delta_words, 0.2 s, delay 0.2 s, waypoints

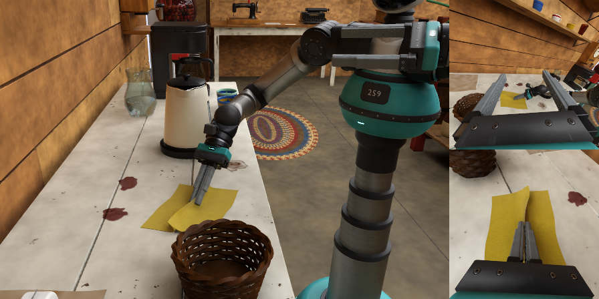R -66 489 821, -33 68 -66, -90 -1 44, 2. L 198 105 671, -91 7 41, 35 -37 86, 80. Camera 507, 0 40 92, 100 0 0

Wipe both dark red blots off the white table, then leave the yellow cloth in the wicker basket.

R left 46 up 1 near 13 tipnear 2 cw 9 tipleft 1 open 3 L right 0
